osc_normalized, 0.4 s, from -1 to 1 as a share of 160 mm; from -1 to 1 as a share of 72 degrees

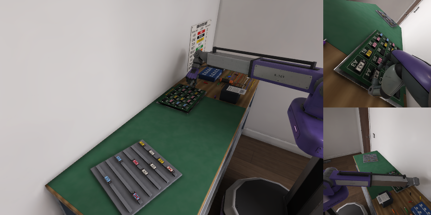R 686 -313 30, -5 2 -100, 19 98 1, 11, tips 16 24 106, 17 68 105, 7 33 70, -8 29 64, -17 31 57. Base. Camera 462 892 654, 30 -78 -55, -93 -37 2

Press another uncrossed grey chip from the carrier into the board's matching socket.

[-0.002, 0.008, -0.054, 0.007, 0.003, 0.000, 1.00, 0.000, 0.000, 0.000, 0.000, 0.000, 0.000, 0.000, 0.000, 0.000, 0.000, 0.000, 0.000, 0.000, 0.000, 0.000, 0.000, 0.000, 0.000]
